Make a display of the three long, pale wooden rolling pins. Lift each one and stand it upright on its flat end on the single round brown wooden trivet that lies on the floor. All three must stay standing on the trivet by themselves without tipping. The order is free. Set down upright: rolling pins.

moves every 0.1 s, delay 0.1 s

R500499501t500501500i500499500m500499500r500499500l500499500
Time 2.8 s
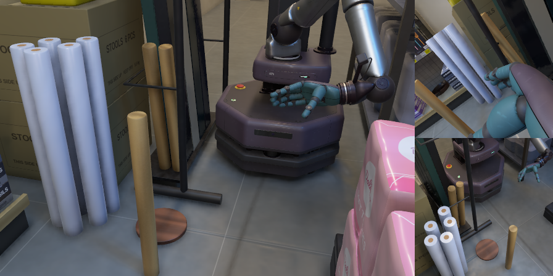C528 R556601482420531449444490582096t515488623i521606624m504606625r487607622l472604602e603529547

R490501499500499499500t500512501i500488501m500488500r500488500l500491505
R474504496500497498500t500511501i500487501l500492504
R457506493501495497500t500514501i500487501m500488500r500489500
R448508492501493496500t500506500i500495500m500495500l501495502
R444509491501493496500t500506500i500496500m500495500r500495500l500495502
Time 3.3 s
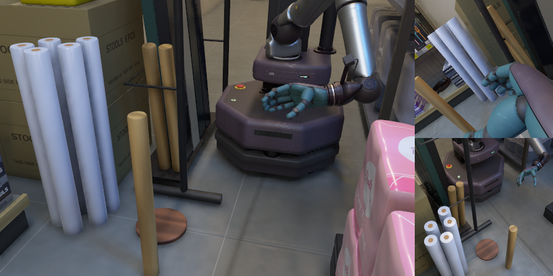C528 R543604480423534445440491579073t515503625i521590626m504592625r488593622l473593608e597527546

R442509490501493496500i500497500m500495500r500495500l500497501
R442509490502493495500t500512500i500495500m500497500
R442509490502492495500t500501500i500500499m500499500
R442510489502492495500t501513500i500494500m500496500e475501495
R442510488502492496500t500495500i500502500m500499500
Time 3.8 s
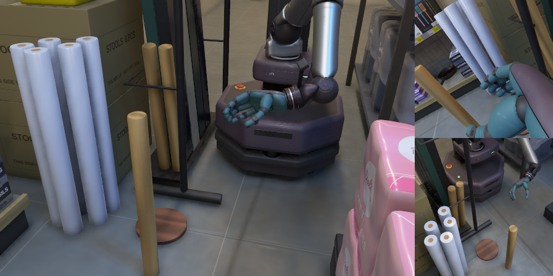C528 R517609475433541438430494572061t515511625i521586625m504588625r488588622l473587610e585526543

R442509488502492496500
R443509487502492496500i500503500
R446509487502492496500
R450509487502493496500t500499500
R455507487501493497500
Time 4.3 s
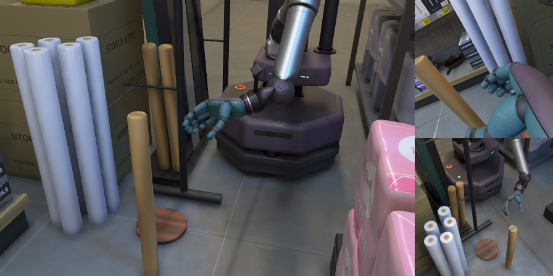C528 R494613469442546433423496563066t515506625i521587625m504587625r488588622l473587610e575529541

R462506488501494497500
R473504491501496498500
R486501495
hold
hold
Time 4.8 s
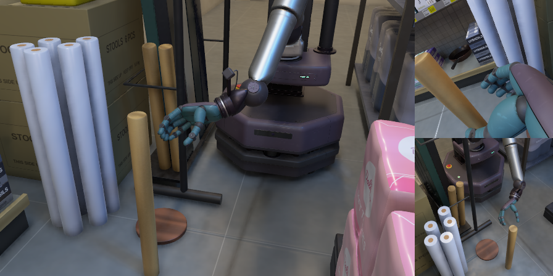C528 R481615465448549430419498558066t515506625i521587625m504587625r488588622l473588610e565532539

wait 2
R488502495501497499500
R476505488502495498500
R466507483502494497500
R466507481502494497500
R470506481501494498500
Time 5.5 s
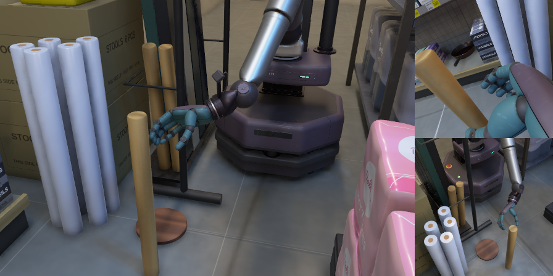C528 R473618460454552428416499553066t515506625i521587625m504587625r488588622l473588610e557537538

R475504481501495498500
R480503481501495499500
R482502482501496499500
R484501483
R486500482500498499500t500505500i500495500m500495500r500495500l499498500
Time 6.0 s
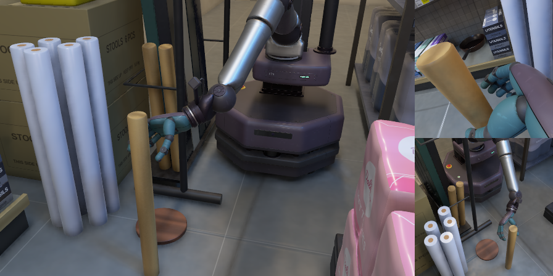C528 R462620451460554426412500547066t515506625i521587625m504587625r488588622l473588610e547544537

R488499483500498500500l499498500
R490499484i500495500m500495500r500495500l499499499
R494500490t500504500i500495500m500495500r500495500l499502498
R497499495t500504500i500495500m500495500r500495500
Rt500504500i500495500m500495500r500495500
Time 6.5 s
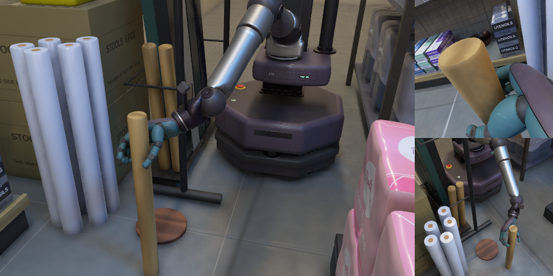C528 R458620444462555425411500545053t515512625i521580625m504580625r488581622l473584610e543550536

Rt500504500i500495500m500495500r500495500l500497499
Rt500504500i500495500m500495500r500495500l500494500
Rt500504500i500495500m500495500r500495500l500494500
Rt500504500i500495500m500495500r500495500l500494500
Rt500504500i500495500m500495500r500495500l500494500
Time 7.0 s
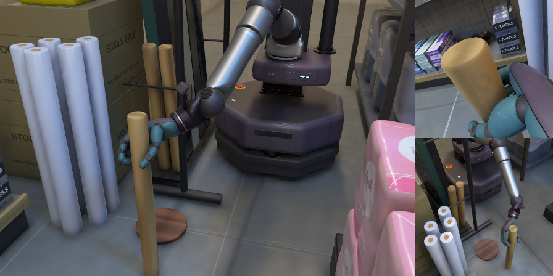C528 R458620444462555425411500545040t515518625i521572626m504572625r488573622l472579609e543550536

R501498500t500505500i500495500m500495500r500495500l500494500
Rt500505500i500494500m500495500r500494500l500494500
Rt500505500i500494500m500495500r500494500l500494500
Rt500500499i500494500m500495500r500500499l500495500
Rt500499500i500494500m500495500l501500500
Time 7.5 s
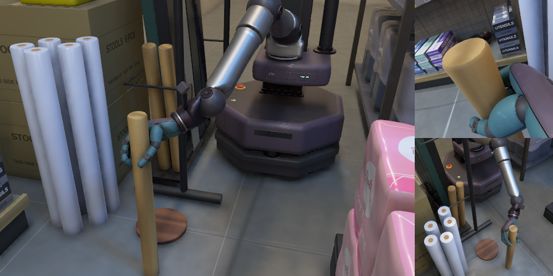C528 R458620444462555425411500545026t515523625i521564626m504565625r488567622l472570609e543550536

Ri500494500m500495500l501501500
Ri500494500m500495500
R500499501i500494500m500494500
Ri500495500m500494500
Ri500499500m500494500r500501500
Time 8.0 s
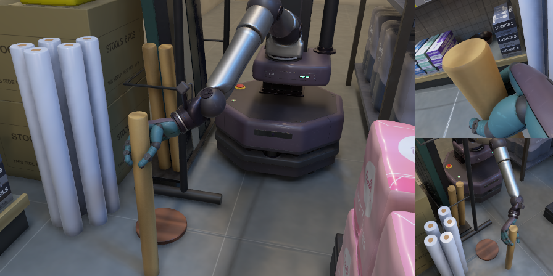C528 R458620444462555425411500545021t515520625i521556626m504556626r488569621l473571609e543550536

Rt500505499i500496498m500499499
Rt502522495i499488495m500497497r500499500l500499500
R500494501t504536488i498481492m500493495r500497499
R500483503t505542482i498478489m501489494r500495499l500498500e504490502
R500473513499501500500t504535485i500478489m501492496l500496500
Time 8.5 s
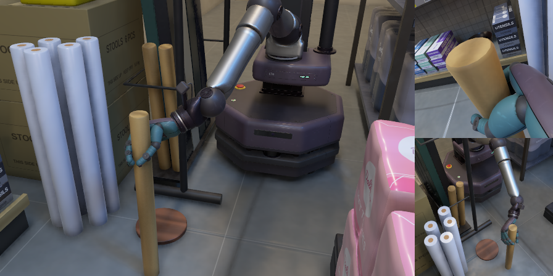C528 R458619444462555425411500545004t516531622i517551624m504550623r488567621l473571609e543549536

R500467527498503501500t503529488i502480490r500497500l500495500
R500471542497505502500i499484493m500499500r500497500l500494499
R500482553497506502500i499485493
R500491556497506502500
R500498553497505502500r500497500l501493499
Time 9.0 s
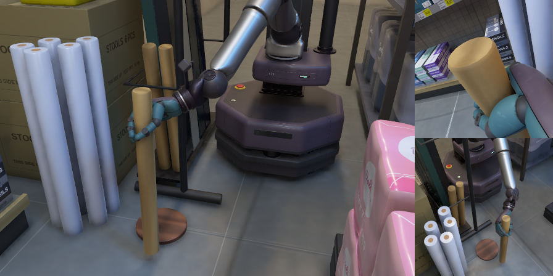C528 R457609460456550425414500550000t515534621i521548623m505546621r488563620l472571609e551533541

R500500546497505502500
R499501540498505501500
R500500528r500497499
R500500516499502500500
Rt503528489i499486494m500499499
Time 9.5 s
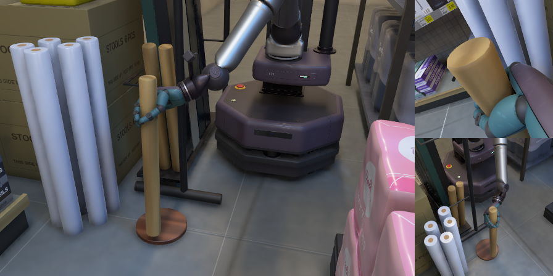C528 R457609478451546426417500556000t515534621i521548622m505545621r487560620l472570609e555528544

hold
R500499501501500500500
hold
hold
R498506499501500499500
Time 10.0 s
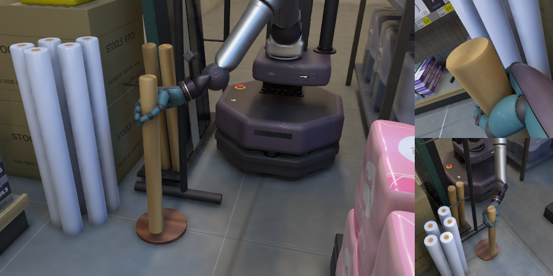C528 R457609478450546427417500556000t515534621i520549623m505545620r487559620l472570609e555528544

R497514498
R497517498t502527489r500498500e498514491
R499513499501500499500
R500506500
Rr501497499
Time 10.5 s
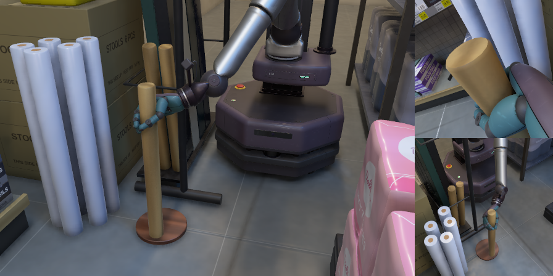C528 R456615477450547427417500556000t515534621i520549623m505545620r487558620l472570609e555533541

hold
hold
R500498501
Rt502526490i500485494l502494499
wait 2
R500500500500500500500t502522492i501485493l501495500
Rt501510497i501493497r500499500l500498500
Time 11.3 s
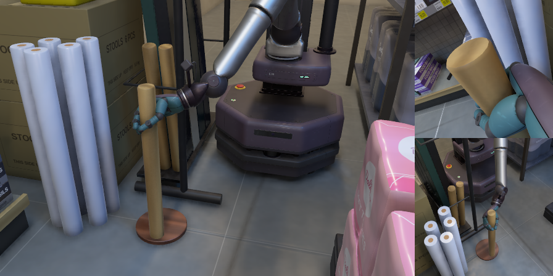C528 R456615477450547427417500556000t515534621i518551624m505545620r488557620l473569609e554533541

Rt500499500i499501500m500501500r500501500l500501500
Rt500498500i498504501m500503500r500503500l500503500
Rt500497500i499505501m500505501r500505500l500505500
Rt500486501i499516500m500522504r500513501l500514500
Rt500475502i500526500m500526504r500517501l500518500
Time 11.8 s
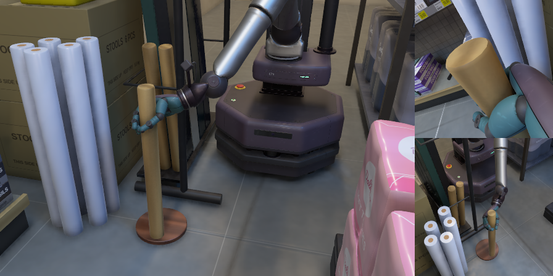C528 R456615477450547427417500556008t515529621i519555625m505549621r488561620l473574609e554533541

Ri501528499m500521503r500514501l500507500
Rt500492501i501515500m499513501r499511500l500499500
Rt500503501i501504501m499510501
Rt500506501i502498501
hold
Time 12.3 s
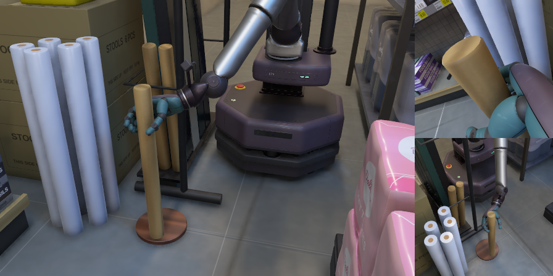C528 R456615477451547427417500556055t515510624i519582625m504578625r487580621l473584609e554533541

hold
R504500506t500498500i500502500m500503500r500503501l500502500
R509500512t500497500i500504500m500504500r500504501l500503500
R512500517t500497500i500503500
R513500519
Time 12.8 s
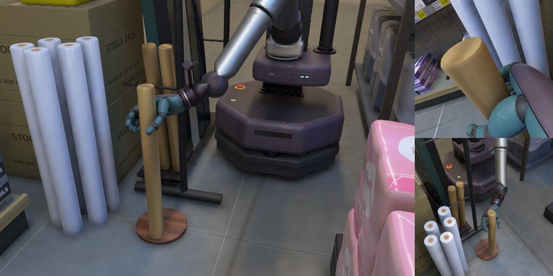C528 R458616480451547427417500556058t515511624i521583625m504584625r487584622l473586609e556531542

R513500519
R513500519
R514500519499501500500
R515501519499502501500
R520502521499503501500
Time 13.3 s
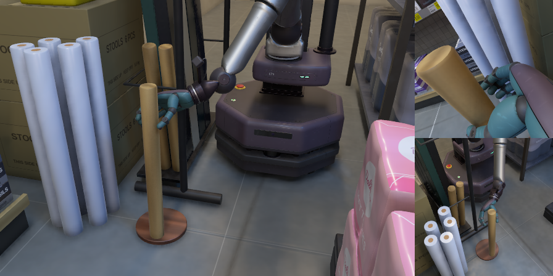C528 R463616488450547427418500557059t515510624i521584625m504584625r487585622l473587609e559527544

R525503525499504501500
R533507531499507502500
R540510535499510503500
R544513538499512504500
R543514539498514504500
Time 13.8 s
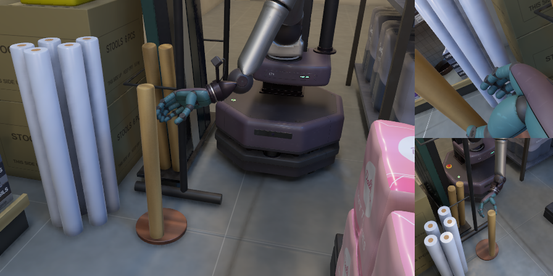C528 R478619502441544432424499565059t515510624i521584625m504584625r487585622l473587609e568524545

R539515539498514505500e525510490
R534516538498514505500
R530516539499514505500
R525517542499514505500
R519517544499514506500
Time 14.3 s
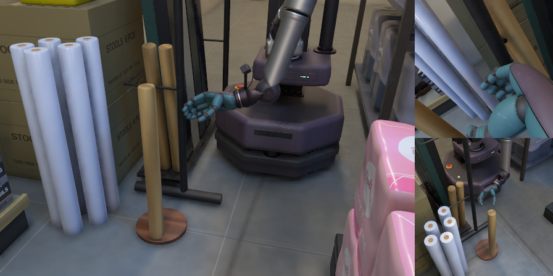C528 R493625518427538444438496578059t515510624i521584625m504584625r487585622l473587609e576527542

R513518544499513506500
R506518545499513506500
R500517544499513506500
R495516540500512505500
R493513533500510505500
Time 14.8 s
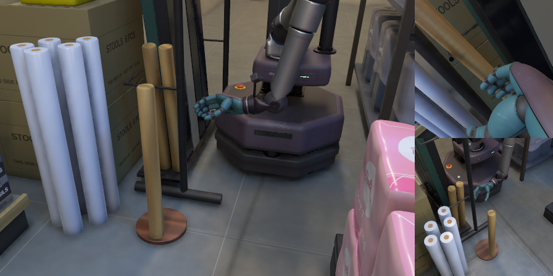C528 R498633541412529462458492590059t515510624i521584625m504584625r487585622l473587609e577540534

R494509521
hold
R499500502500501500500
hold
hold
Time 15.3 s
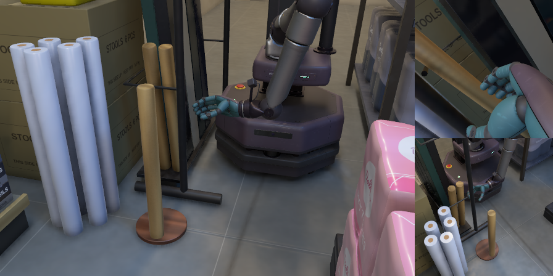C528 R496636548409526468465490593059t515510624i521584625m504584625r487585622l473587609e576544532

R492507510500503502500
R483514521500506504500
R473520527500510506500
R468521526501513507500
R467517518501514506500
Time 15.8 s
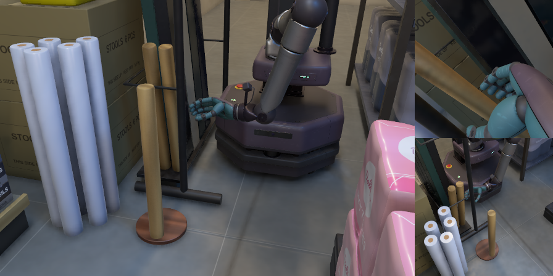C528 R489641555405521476473488596059t515510624i521584625m504584625r487585622l473587609e569555528

R469511509501513504500
R473505501500512503500
R476502498500510502500
R478501497500508501500
R478500498501505501500t500505500i500495500m500495500r500495500l500496500
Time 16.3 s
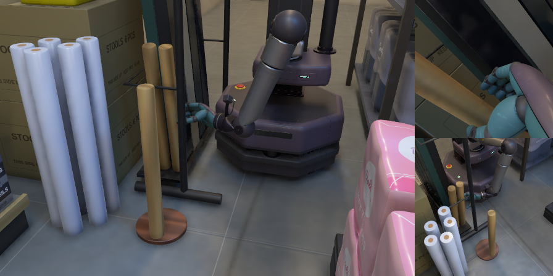C528 R476645559401515495493486599059t515510624i521584625m504584625r487585622l473587609e557562528

R479500498500503501500
R481500499500502500500t500505500i500495500m500495500r500495499l499496500
R487500499t500504500i500495500m500495500r500495499l499496500
Rt500504500i500495500m500495500r500495500l500496500
Rt500504500i500495500m500495500r500495500l500496500
